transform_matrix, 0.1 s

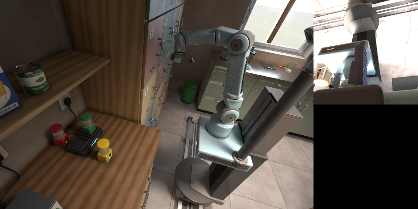R 441 -153 324, 0 0 -100, 0 -100 0, 72. Base. Camera 380 799 748, 12 -77 -62, -96 -25 12
matrix: 1.000 0.000 0.000 0.441 0.000 -1.000 0.001 -0.153 0.000 -0.001 -1.000 0.324; gripper: 0.072
base: 0.000 0.000 0.000

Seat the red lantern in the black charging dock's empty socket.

matrix: 1.000 0.000 0.000 0.441 0.000 -1.000 0.000 -0.152 0.000 0.000 -1.000 0.324
base: 0.000 0.025 0.000
